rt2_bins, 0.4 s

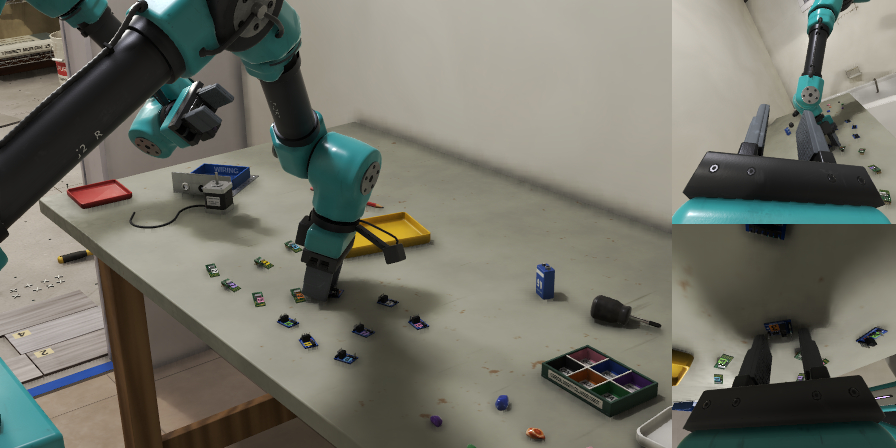R 620 -21 16, -16 20 -97, -78 -63 0, 36. L 607 243 237, 15 -91 39, -74 -36 -57, 36. Camera -104 -1167 660, 51 77 -38, 82 -57 -4

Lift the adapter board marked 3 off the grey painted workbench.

0 128 128 128 128 128 128 194 128 128 128 128 128 128 158
